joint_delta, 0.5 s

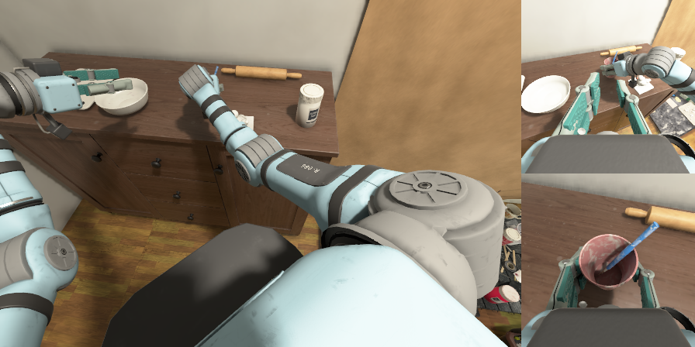R joints 54 0 54 -27 -63 33, 687 -302 51, 68 -40 -61, -50 -87 0, 61. L joints 63 -11 62 47 -83 -42, 600 -66 215, 36 -84 -40, -91 -41 5, 28. Torso joints 226. Camera 77 -44 496, 45 -35 -82, -61 -79 0

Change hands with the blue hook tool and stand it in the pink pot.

R493502488494518513489 L502500496501501499500
